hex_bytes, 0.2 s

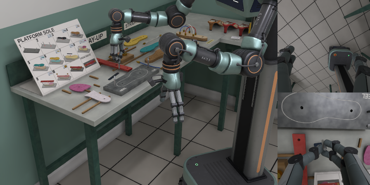R -121 689 1669, 1 99 -12, -51 -10 -85, 0, tips 0 -8 145, 12 8 147, -12 0 144. L 101 612 1032, 0 100 0, -31 0 95, 126, tips 0 75 145, 12 -74 147, -12 -74 147. Base. Camera 1584, -1 47 88, 100 2 0

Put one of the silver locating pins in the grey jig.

9A2A27857821810707FFF8008008008008008008008008008007FC802800800800000800800800800800800800800800800800800
